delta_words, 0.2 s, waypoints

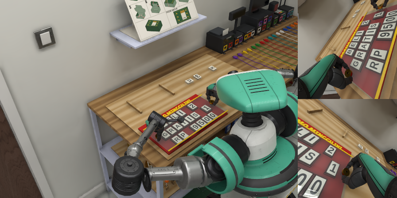R 291 1008 1242, -1 100 -1, -57 0 82, 11, tips 16 29 123, 15 65 125, 6 45 63, -10 43 56, -22 42 51. L -2 1007 998, -2 100 -1, 10 -1 -99, 10, tips 14 -30 124, 16 -65 126, 7 -44 63, -10 -41 57, -22 -41 51. Base. Camera 1898, -3 62 79, 100 5 0

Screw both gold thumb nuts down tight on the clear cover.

R down 1 cw 22 tipright 1 close 11t503516495i503483494m500500501r500499500l501500500 L right 1 down 1 cw 21 tipright 1 close 10t501483495i503521493m500499500r499499499l500500500 B500500500
